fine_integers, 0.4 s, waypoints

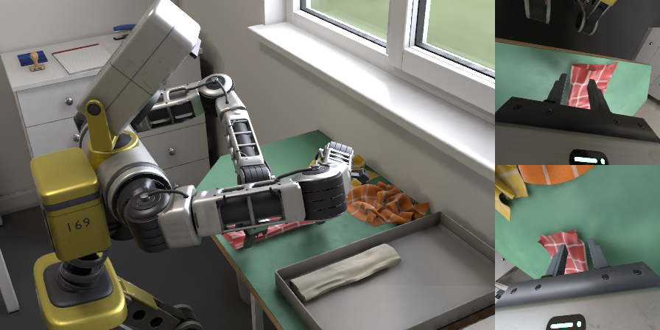R 490 -61 37, -2 37 -93, 0 -93 -37, 40. L 290 -60 39, 0 37 -93, 0 93 37, 40. Base. Camera -143 -1078 875, 35 79 -50, 90 -43 -5
48968,-6080,3712,-27572,-69,212,4031,29019,-5961,3886,76,30841,5964,3958,0,0,0

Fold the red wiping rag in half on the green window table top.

49029,-7124,4531,-28000,-215,1164,4031,29010,-6991,4702,72,30952,5273,3958,4,-2,1
